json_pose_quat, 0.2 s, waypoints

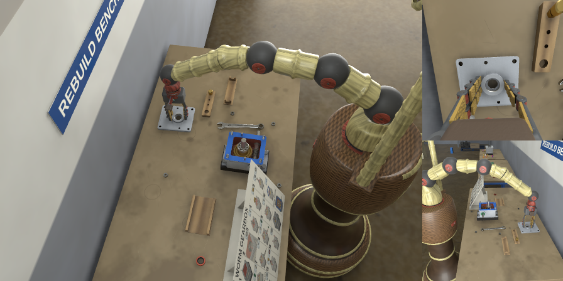R 800 201 30, 0 0 -100, -90 -43 0, 56. Base. Camera 61 962 1465, 32 -43 -85, -84 -54 -4
{"arm": {"position": [0.800, 0.201, 0.030], "rotation": [0.003, 0.845, -0.534, -0.001], "gripper": 0.056}, "base": [0.000, 0.000, 0.000]}

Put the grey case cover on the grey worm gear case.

{"arm": {"position": [0.800, 0.202, 0.036], "rotation": [0.000, 0.848, -0.530, -0.001], "gripper": 0.047}}
